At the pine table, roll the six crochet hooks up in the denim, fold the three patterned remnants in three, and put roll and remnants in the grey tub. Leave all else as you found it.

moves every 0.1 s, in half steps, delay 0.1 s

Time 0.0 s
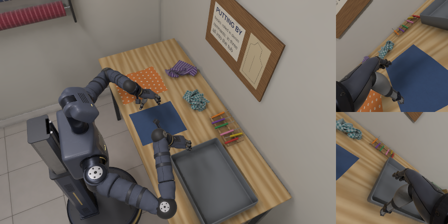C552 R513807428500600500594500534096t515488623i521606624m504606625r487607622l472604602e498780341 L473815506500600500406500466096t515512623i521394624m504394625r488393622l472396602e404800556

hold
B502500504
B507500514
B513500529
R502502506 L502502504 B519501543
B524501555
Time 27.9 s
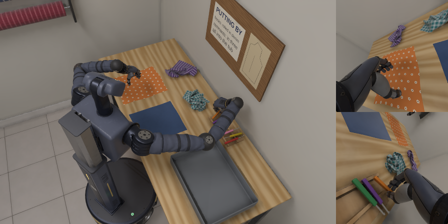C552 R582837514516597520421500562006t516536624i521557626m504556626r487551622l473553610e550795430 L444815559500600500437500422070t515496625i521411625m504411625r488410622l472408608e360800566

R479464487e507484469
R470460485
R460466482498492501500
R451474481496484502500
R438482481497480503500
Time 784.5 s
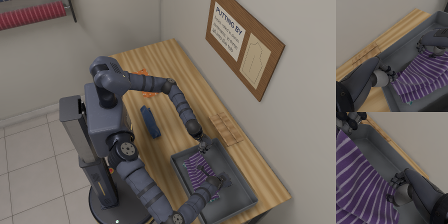C552 R569844395498600504579499561024t515527624i521567625m504566625r488567622l472569609e504765321 L547822430482596477408475470000t513454624i522451625m508447629r488457620l472451609e501774509

R500514500502500499500
R500510500
R499512498t500501500
hold
hold
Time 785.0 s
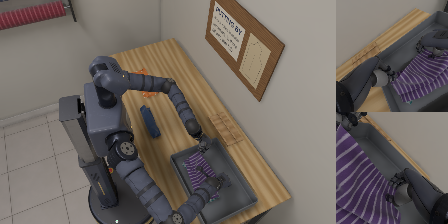C552 R569845395498600505579498562025t515527624i521567625m504566625r488567622l472569609e504766321 L547822430482596477408475470000t513454624i522451625m508447629r488457620l472451609e501774508

R501512502t500502500i500498500m500499500r500498500l500498500
Rt501508498i500497499m500498499r500494500l500494500
R503512501t502519494i500491497m500495498
R503512501t503529489i500486495m500492497
R503508503t503526489i500487495m500493497
Rt502515493i499491497m500495498r500498500l501498500
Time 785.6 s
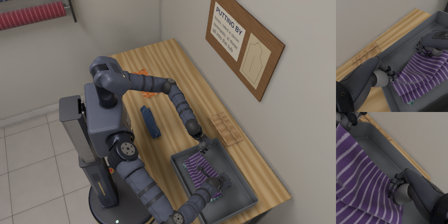C552 R570846395498600505579498562000t517545619i521557622m504560623r488561622l472563609e504766322 L547822430482596477408475470000t513454624i522451625m508447629r488457620l472451609e501775509

R500502500t502512495i499490497m500496500r500498500l501497500
R500502500t499484508i500505503m500504504r499500500l500499500
R503502501i501503503m500503504
R503504503t499488505i500501502m500501502r500499500l500499500
R503506501t500496502i500502501m500502501r500497500l500497500
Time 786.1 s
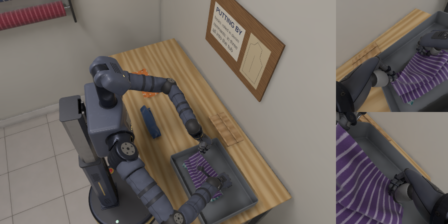C552 R570846396499600505579498562001t516542622i521559625m504557624r487559621l472561609e505766322 L547822430482596477408475470000t513454624i522451625m508447629r488457620l472451609e501774509

R502508499t501506499i500498499m499500500r500496500l500496500
R503508501t502515495i500493497m500497499
Rt502522490i499488496m500494498
R503506501t503524487i499487495m500494498r500499500l500499500
Rt504523487i499487494m500495498l500499500 L500500500
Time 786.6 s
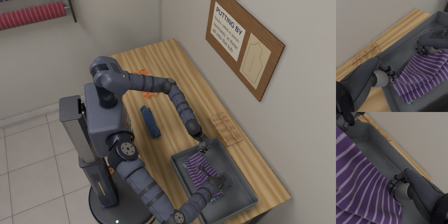C552 R571846396498600505579498562000t515548621i521556624m504554623r487555621l472557609e505767323 L547822430482596477408475470000t513454624i522451625m508447629r488457620l472451609e501774509

Ri499486494r500499500l500498500
Rm501495498r500499500
Rt500494504i500499501m500499502r500495500l500495500
R500504500
Ri501498501m500498501r500495500l501495500
Rt500501501i501496500m500496501r501496500
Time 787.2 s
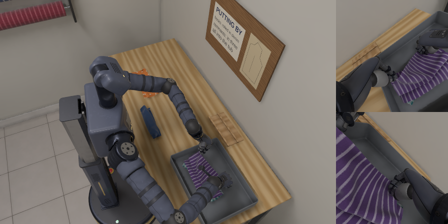C552 R572846397499600505579498562000t515546623i521556625m504552625r487550622l472552609e506767323 L547822430482596477408475470000t513454624i522451625m508447629r488457620l472451609e501774509

Ri500495500
R499508498i500494499m500495500l500499500
R499508498i500493499
R499504498i500492498
R497500499t501505498i499494498
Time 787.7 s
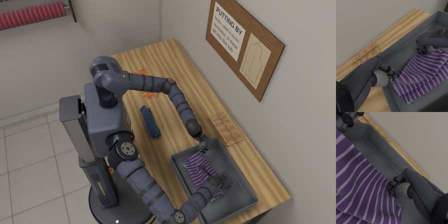C552 R572846397499600505579498562000t515545625i522554627m504548626r488547622l473549609e506766323 L547822430482596477408475470000t513454624i522451625m508447629r488457620l472451609e501774509

R499492498t502519492i498488495m501494497
R499484498499500503500t503525489i498485494m501493496
R503478501499500507500t502513494i499494497m500501498r499507501l498506501
R503480503497500514500t501489500i499509500m499518502r499517501l497516502
R507484506494500522500t500477501i499519499m499521500r499528502l500525500
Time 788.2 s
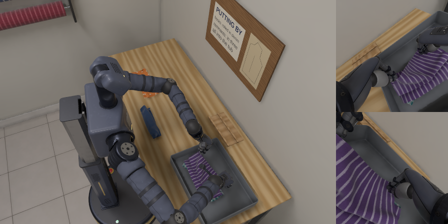C552 R572843396496600504579501561000t515548623i524553626m504548625r488548622l472550609e506765323 L547822430482596477408475470000t513454624i522451625m508447629r488457620l472451609e501774508

R513486510493498529500t500472502i499515500m500520500r501517499
R515488515492498532500i499513500m501512499r501508498e545492544
R516488517491498534500t500491500r500504498l501505499
R517490521491498534500
R518492523492500532500r500502500
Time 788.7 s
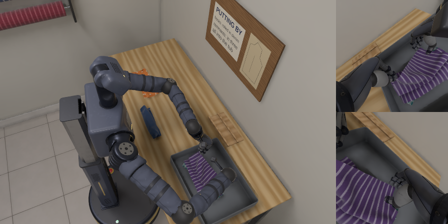C552 R574839399466594497574529561039t515520625i521574626m504574625r487574621l472576609e518764336 L547822430482596477408475470000t513454624i522451625m508447629r488457620l472451609e501774508

R517494519493500525500
R512496514496500517500
R506496508498500510500
hold
hold
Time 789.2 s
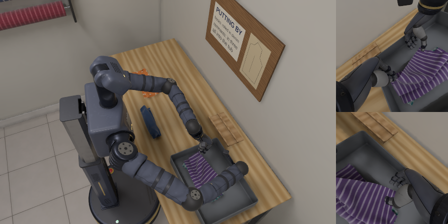C552 R577837403450587493567543560040t515519625i521574626m504574625r488575621l472577609e524765345 L547822430482596477408475470000t513454624i522451625m508447629r488457620l472451609e501774508

hold
R494496507500502500500t500496500i500504500m500504500r500504500l500504500
R486492512499504503500
R478490520497508503500
R473490524495510504500
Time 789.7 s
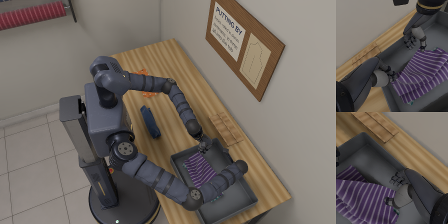C552 R575836405449586493567544559046t515517625i521577626m504578626r488578621l472580609e524764345 L547822430482596477408475470000t513454624i522451625m508447629r488457620l472451609e501774508

R471490525494512507500
R474494522494512507500
R478498520496510506500
R480500519496510506500
R483506516
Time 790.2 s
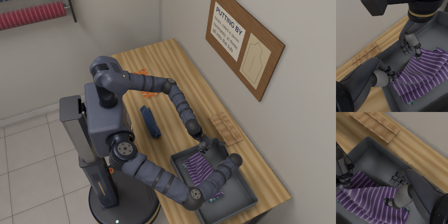C552 R568834411445583495571550550048t515515625i521578626m504578626r488578621l472581609e524763345 L547822430482596477408475470000t513454624i522451625m508447629r488457620l472451609e501774508

R485514515
R486522514e502504506
R488524512e502504506
R487520505
R486514502
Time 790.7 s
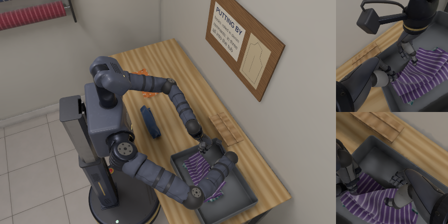C552 R564839415443582495571552547048t515515625i521578626m504578626r488578621l472581609e524764346 L547822430482596477408475470000t513454624i522451625m508447629r488457620l472451609e501775509

R483508496
R482504492
R484502494
R490502496500498500500
R498500490497494499500
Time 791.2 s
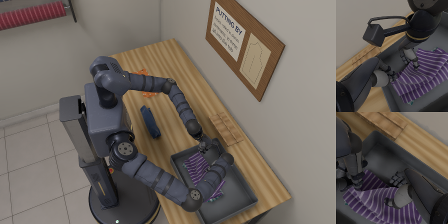C552 R560841414443582495571552547048t515515625i521578626m504578626r488578621l472581609e523765344 L547822430482596477408475470000t513454624i522451625m508447629r488457620l472451609e501774508

R506500484497492499500
R512500478499490498500
R513500473499490498500
R512500471497490499500
R513500473497490499500
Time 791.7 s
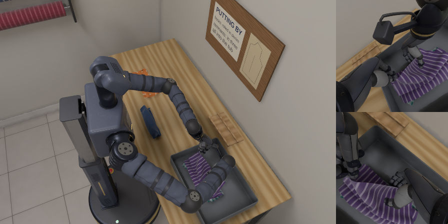C552 R561841409445583490568552552048t515515625i521578626m504578626r488578621l472581609e522765342 L547822430482596477408475470000t513454624i522451625m508447629r488457620l472451609e501774509

R512500476497490497500
R512500478497490497500
R514500477497490499500
R515498479499492498500
R513500479499492498500
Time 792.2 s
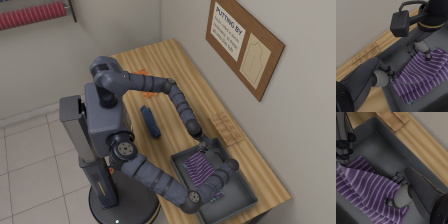C552 R565841402447583483564552557048t515515625i521578626m504578626r488578621l472581609e522764342 L547822430482596477408475470000t513454624i522451625m508447629r488457620l472451609e501774509

R514500481497492499500
R513500484497494499500
R509498490499494498500
R504500494
hold
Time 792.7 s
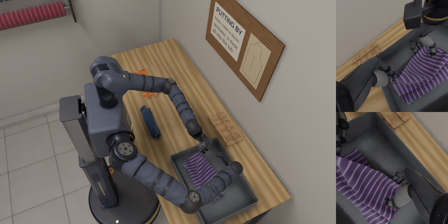C552 R569841397450584478561552560048t515515625i521578626m504578626r488578621l472581609e522764342 L547822430482596477408475470000t513454624i522451625m508447629r488457620l472451609e501774508

hold
hold
R501500502t500504500i500498500m500499500r500493500l500493500
R503500503t500510499i500494499m500497499
R503500503t500505500m500495500r500496500l500496500
R502500504t500504500i500494500m500495500r500497500l500497500
